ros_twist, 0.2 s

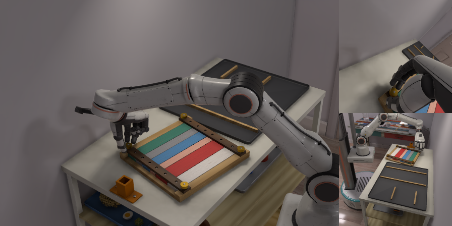R 739 -69 61, 1 -3 -100, 2 -100 3, 32, tips 22 40 177, 33 93 178, 9 93 178, -14 57 94, -31 56 84. Base. Camera 37 1192 1132, 33 -77 -55, -93 -36 -4

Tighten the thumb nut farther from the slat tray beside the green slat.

twist: {linear: {x: -0.002, y: -0.003, z: -0.003}, angular: {x: 0.00, y: 0.00, z: 0.00}}
gripper: {position: 0.032}
thumb: {thumb_x: 0.000, thumb_y: 0.000, thumb_z: 0.000}
index: {index_x: 0.000, index_y: 0.000, index_z: 0.000}
middle: {middle_x: 0.000, middle_y: 0.000, middle_z: 0.000}
ring: {ring_x: 0.000, ring_y: 0.000, ring_z: 0.000}
little: {little_x: 0.000, little_y: 0.000, little_z: 0.000}
cmd_vel: {linear: {x: 0.000, y: 0.000}, angular: {z: 0.00}}
